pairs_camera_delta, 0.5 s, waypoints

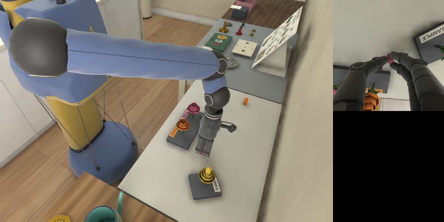R 153 140 851, -1 71 71, -40 64 -65, 4, tips 0 -13 176, 15 13 178, -15 15 178. Base. Camera 749, 0 -71 -70

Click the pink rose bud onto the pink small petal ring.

position x=-27 y=-142 z=+23 grip=-4 thumb thumb_x=+0 thumb_y=+9 thumb_z=-4 index index_x=+0 index_y=-6 index_z=-2 middle middle_x=+0 middle_y=-7 middle_z=-3 | base forward=+0 left=+0 turn_left=+0.0
